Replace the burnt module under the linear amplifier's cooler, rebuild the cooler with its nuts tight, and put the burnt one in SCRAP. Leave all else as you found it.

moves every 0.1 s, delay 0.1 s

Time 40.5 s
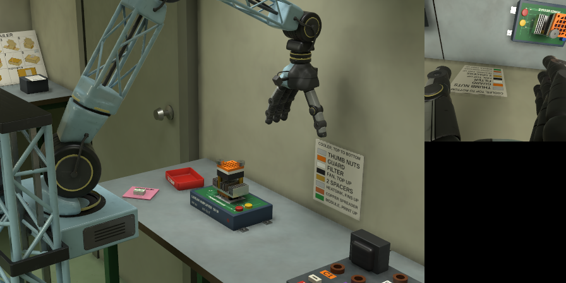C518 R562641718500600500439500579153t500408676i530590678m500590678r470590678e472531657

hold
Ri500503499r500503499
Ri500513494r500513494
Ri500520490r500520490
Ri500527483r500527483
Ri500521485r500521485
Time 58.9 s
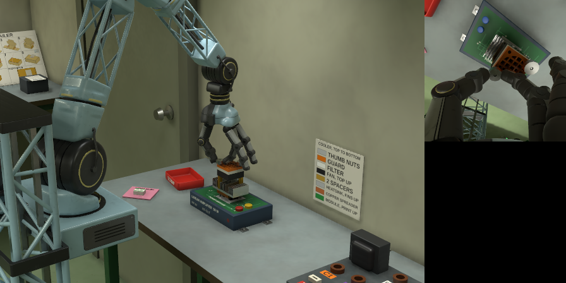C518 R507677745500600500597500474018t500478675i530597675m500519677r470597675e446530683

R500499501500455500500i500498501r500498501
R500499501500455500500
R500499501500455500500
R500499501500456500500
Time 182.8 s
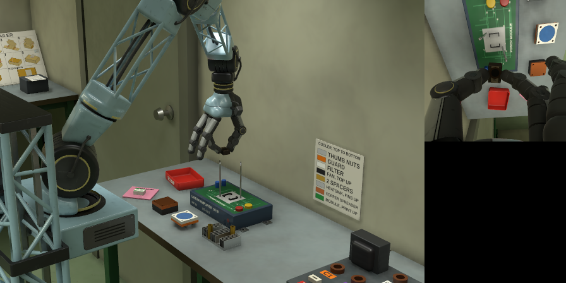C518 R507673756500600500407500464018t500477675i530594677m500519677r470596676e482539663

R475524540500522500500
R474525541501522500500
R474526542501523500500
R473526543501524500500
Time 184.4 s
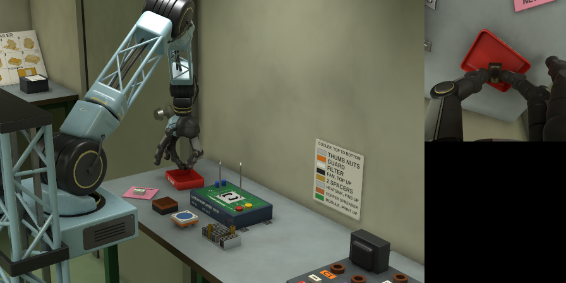C518 R477704805500600500416500554018t500478675i530594677m500519677r470596676e471562714

hold
R500508501
R501517502
R501523502
R500524501
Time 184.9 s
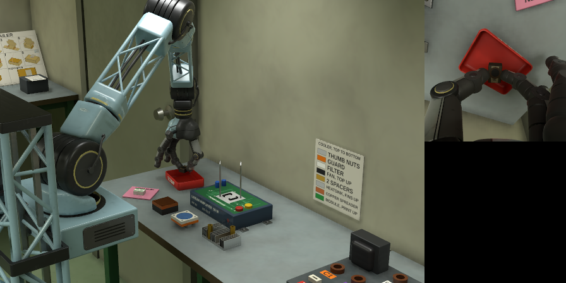C518 R477708806500600500416500554018t500478675i530594677m500519677r470596676e472566717

R500518500
R500512499
R500505500
R500501500
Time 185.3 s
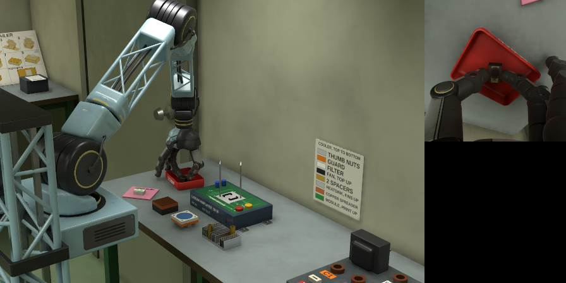C518 R477716806500600500416500554018t500478675i530594677m500519677r470596676e472569720

hold
hold
Rt500508497m500488496
Rt500501500m500499500
Rt500499500m500501500
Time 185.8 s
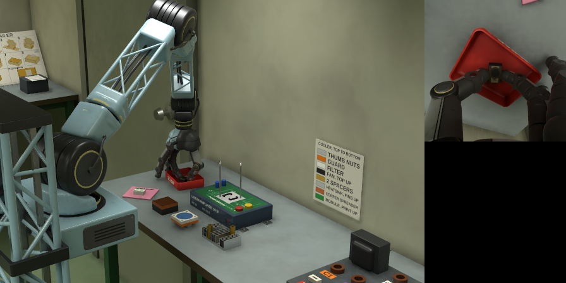C518 R477716806500600500416500554019t500477675i530594677m500519677r470596676e472569720

hold
Rt500499499m500500499
Rt500499500
Rt500496500m500503500
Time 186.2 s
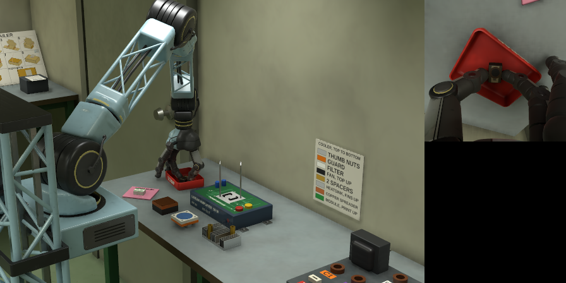C518 R477716806500600500416500554023t500475675i530594677m500521677r470596676e472569720

Rt500496500m500503500
Rt500497500i500504498m500503500r500504498
Ri500516491m500503500r500515492
Rt500499501i500517491m500502501r500520489
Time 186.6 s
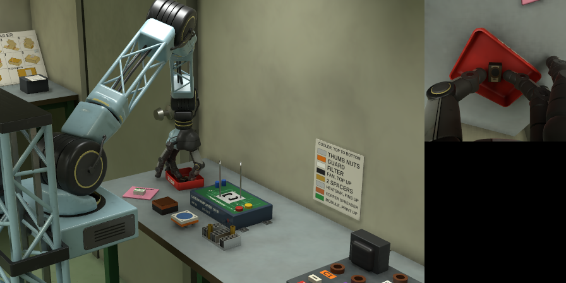C518 R477716806500600500416500554030t500472675i530600674m500525677r470601673e472569720

Ri500516490m500502501r500518488
Ri500515489r500513490
Ri500512490r500509492
Ri500509493r500506495
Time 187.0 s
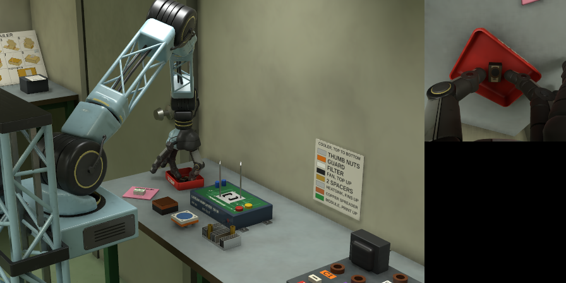C518 R477716806500600500416500554032t500471676i530618662m500527678r470620661e472569720

hold
hold
R500494499
R500487499t500498500m500502500
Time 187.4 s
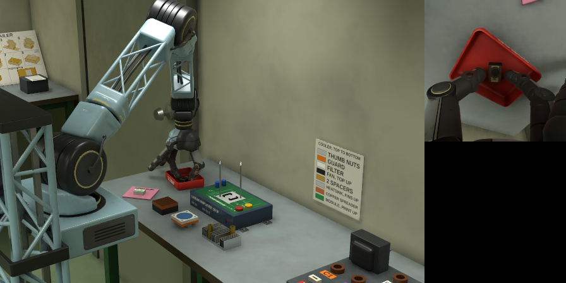C518 R477715806500600500416500554032t500471676i530625657m500527678r470624657e472568719

R500479500t500497500m500503500
R500475500
R499473499500498500500
R497475497500495500500
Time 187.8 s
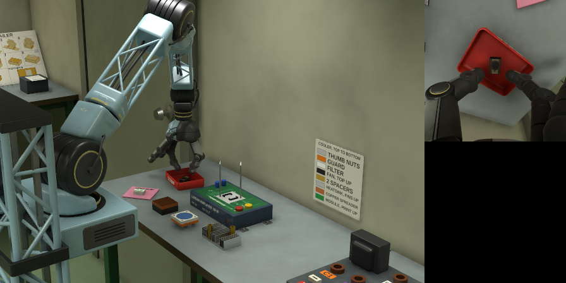C518 R477705806500600500415500553038t500468676i530624657m500529678r470624657e471562715

R492485493500488500500
R486495489500480500500
R480502483499471500500
R475504480499463500500
